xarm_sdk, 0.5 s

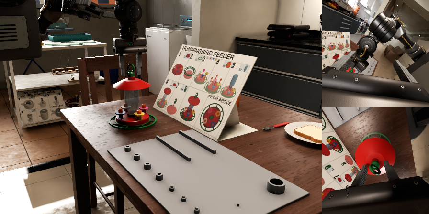R 490 -7 196, 1 0 -100, -95 31 -1, 48. L 443 98 411, 11 -99 -7, -92 -13 36, 110. Base. Camera -110 -943 422, 59 75 -31, 78 -62 0
right.set_servo_cartesian([490.5, -7.2, 196.1, -179.3, 0.1, -108.1])
right.set_gripper_position(371)
left.set_servo_cartesian([443.3, 97.6, 411.5, 101.0, -68.5, -3.8])
left.set_gripper_position(850)
base.move(0.0, 0.0, 0.0)

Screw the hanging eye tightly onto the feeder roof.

right.set_servo_cartesian([474.1, -16.9, 258.7, -179.7, 0.3, -108.1])
left.set_servo_cartesian([443.3, 97.4, 411.3, 101.0, -68.5, -3.8])
